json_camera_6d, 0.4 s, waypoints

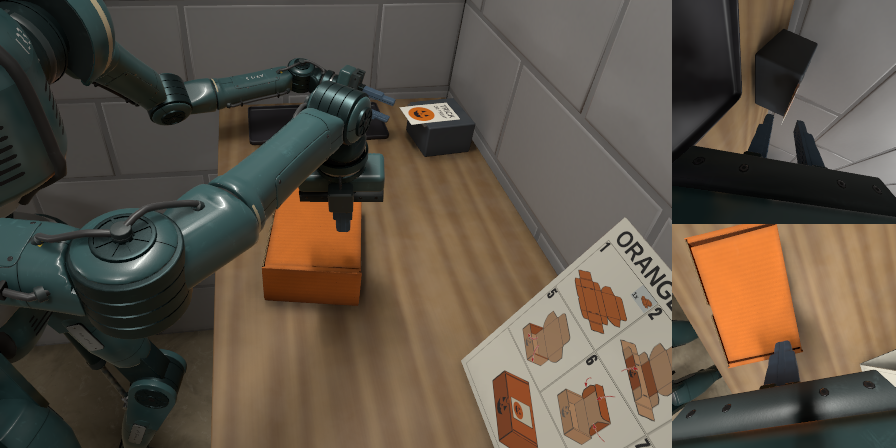R 11 -3 787, 3 60 80, 100 0 -5, 0. L 111 -252 1185, 92 39 -10, 27 -78 -56, 30. Base. Camera 660, 4 -76 -65
{"right": {"position": [0.011, -0.003, 0.787], "rotation": [0.031, -0.797, 0.603, 0.999, 0.004, -0.046], "gripper": 0.000}, "left": {"position": [0.111, -0.252, 1.185], "rotation": [0.295, -0.488, 0.821, 0.269, -0.783, -0.562], "gripper": 0.030}, "base": [0.000, 0.000, 0.000]}

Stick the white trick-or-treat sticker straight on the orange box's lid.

{"right": {"position": [0.011, -0.003, 0.787], "rotation": [0.031, -0.797, 0.603, 0.999, 0.004, -0.047], "gripper": 0.000}, "left": {"position": [0.147, -0.243, 1.181], "rotation": [0.303, -0.486, 0.820, 0.269, -0.781, -0.563], "gripper": 0.027}, "base": [0.000, 0.000, 0.000]}
